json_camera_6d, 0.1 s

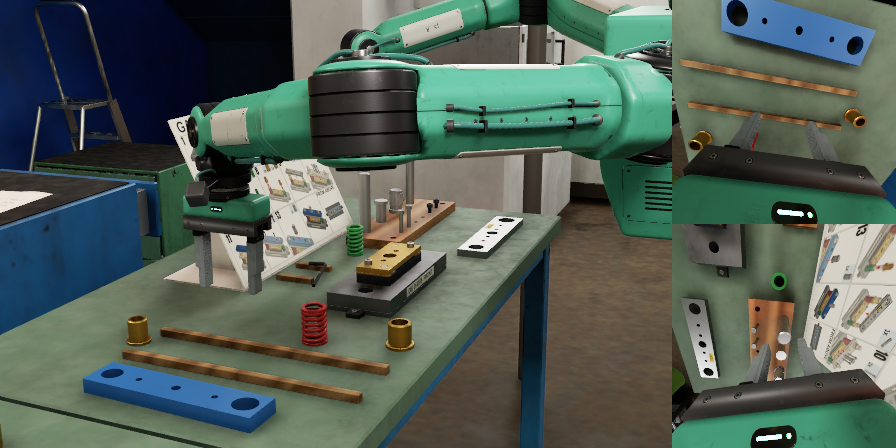R 55 -137 1771, 3 96 26, -98 -2 18, 40. L -144 77 1222, 2 96 26, -90 -10 42, 68. Base. Camera 513, -3 -96 -26
{"right": {"position": [0.055, -0.137, 1.771], "rotation": [-0.179, 0.262, -0.948, -0.984, -0.023, 0.179], "gripper": 0.040}, "left": {"position": [-0.144, 0.077, 1.222], "rotation": [-0.435, 0.246, -0.867, -0.900, -0.100, 0.423], "gripper": 0.068}, "base": [0.000, 0.000, 0.000]}

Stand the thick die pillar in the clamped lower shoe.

{"right": {"position": [0.055, -0.129, 1.773], "rotation": [-0.179, 0.263, -0.948, -0.984, -0.024, 0.179], "gripper": 0.040}, "left": {"position": [-0.144, 0.077, 1.222], "rotation": [-0.435, 0.245, -0.867, -0.900, -0.100, 0.423], "gripper": 0.068}, "base": [0.000, 0.000, 0.000]}
